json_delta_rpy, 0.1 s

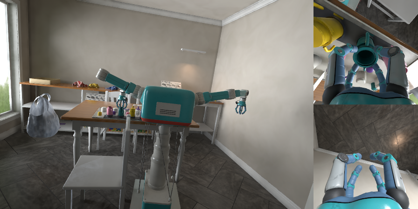R 306 -802 193, -1 1 -100, 95 -32 -1, 31, tips 0 -22 123, 22 0 123, 0 22 123, -22 0 123. L 277 438 118, 0 1 -100, -99 15 0, 53, tips 0 33 123, 33 0 122, 0 -33 122, -33 0 123. Base. Camera -1401 133 509, 98 -3 -19, -1 -99 12

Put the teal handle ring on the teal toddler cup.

{"left": {"grip": 0.30}}
